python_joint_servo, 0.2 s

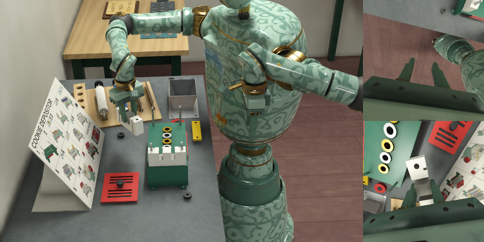R joints 101 29 -94 99 -120 105 -58, 478 -106 178, 0 1 -100, 100 10 0, 31. L joints 169 78 -134 130 164 -129 65, 312 348 327, -1 1 -100, -52 -85 0, 42. Torso joints 326. Base. Camera 1082 1223 1125, -44 -71 -56, -84 54 -2
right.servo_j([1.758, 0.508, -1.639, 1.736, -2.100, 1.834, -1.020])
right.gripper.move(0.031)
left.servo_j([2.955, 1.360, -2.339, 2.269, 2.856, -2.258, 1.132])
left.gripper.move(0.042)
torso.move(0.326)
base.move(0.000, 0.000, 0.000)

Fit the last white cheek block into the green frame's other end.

right.servo_j([1.838, 0.555, -1.611, 1.927, -2.047, 1.889, -1.269])
right.gripper.move(0.020)
left.servo_j([2.954, 1.360, -2.339, 2.270, 2.854, -2.257, 1.132])
